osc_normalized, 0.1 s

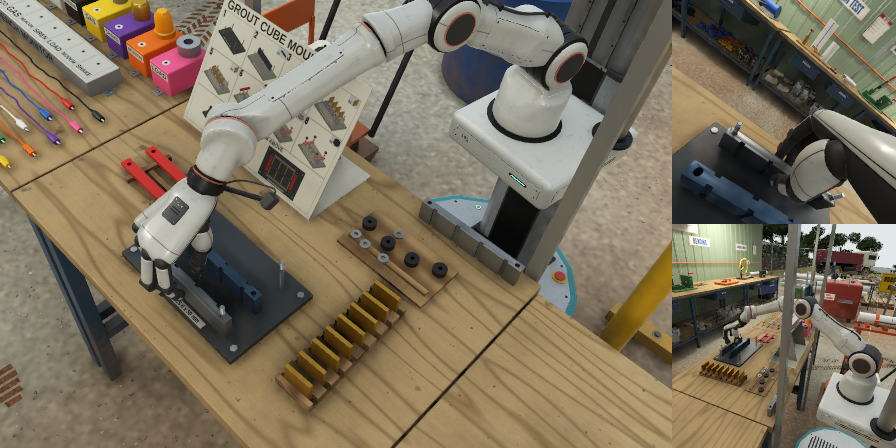R 905 -61 53, 5 1 -100, 99 14 5, 17, tips 21 44 178, 33 82 178, 9 82 177, -14 60 80, -31 59 72. Base. Camera 1143 574 1011, -44 -47 -77, -79 61 7

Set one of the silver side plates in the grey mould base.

[0.000, -0.003, 0.060, 0.000, 0.000, 0.000, 0.73, -0.001, -0.013, -0.001, -0.002, 0.007, 0.000, 0.000, 0.007, 0.000, 0.000, 0.000, 0.000, 0.000, 0.000, 0.000, 0.000, 0.000, 0.000]
